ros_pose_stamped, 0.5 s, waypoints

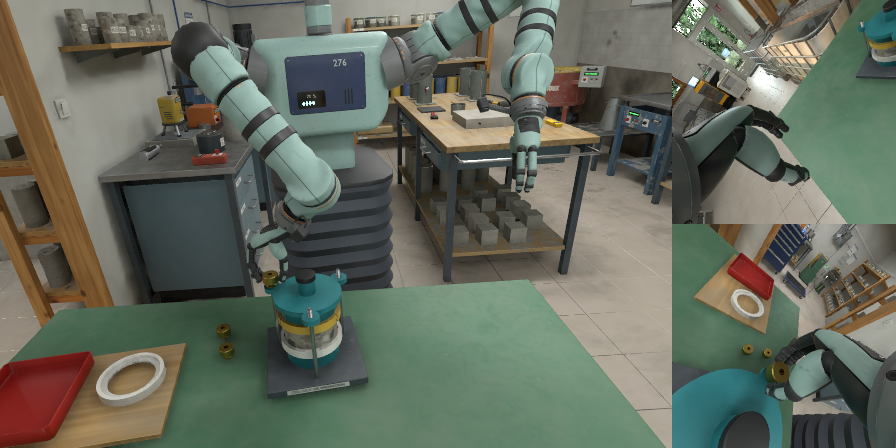R 427 -174 176, 1 -1 -100, -42 -91 0, 29, tips 10 17 105, 20 59 106, 5 59 106. L 416 309 303, 0 0 -100, -94 33 0, 55, tips 13 -5 105, 20 -73 106, 5 -73 105. Base. Camera 1092 -128 574, -90 11 -42, 15 99 -7
right_pose: {position: {x: 0.4272, y: -0.1740, z: 0.1764}, orientation: {x: 0.976, y: -0.217, z: 0.004, w: 0.002}}
right_gripper: {position: 0.0292}
right_thumb: {thumb_x: 0.0101, thumb_y: 0.0174, thumb_z: 0.1049}
right_index: {index_x: 0.0202, index_y: 0.0591, index_z: 0.1058}
right_middle: {middle_x: 0.0045, middle_y: 0.0593, middle_z: 0.1058}
left_pose: {position: {x: 0.4156, y: 0.3087, z: 0.3027}, orientation: {x: 0.578, y: -0.816, z: 0.000, w: 0.001}}
left_gripper: {position: 0.0554}
left_thumb: {thumb_x: 0.0127, thumb_y: -0.0055, thumb_z: 0.1047}
left_index: {index_x: 0.0197, index_y: -0.0735, index_z: 0.1056}
left_middle: {middle_x: 0.0053, middle_y: -0.0734, middle_z: 0.1053}
base: {forward: 0.0000, left: 0.0000, turn_left: 0.000}

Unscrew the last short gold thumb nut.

right_pose: {position: {x: 0.4260, y: -0.1738, z: 0.1755}, orientation: {x: 0.709, y: -0.705, z: 0.002, w: 0.001}}
right_gripper: {position: 0.0327}
right_thumb: {thumb_x: 0.0117, thumb_y: 0.0168, thumb_z: 0.1049}
right_index: {index_x: 0.0201, index_y: 0.0618, index_z: 0.1058}
right_middle: {middle_x: 0.0045, middle_y: 0.0604, middle_z: 0.1057}
left_pose: {position: {x: 0.4152, y: 0.3081, z: 0.3031}, orientation: {x: 0.578, y: -0.816, z: 0.000, w: 0.001}}
left_gripper: {position: 0.0561}
left_thumb: {thumb_x: 0.0128, thumb_y: -0.0051, thumb_z: 0.1047}
left_index: {index_x: 0.0197, index_y: -0.0737, index_z: 0.1056}
left_middle: {middle_x: 0.0053, middle_y: -0.0733, middle_z: 0.1053}
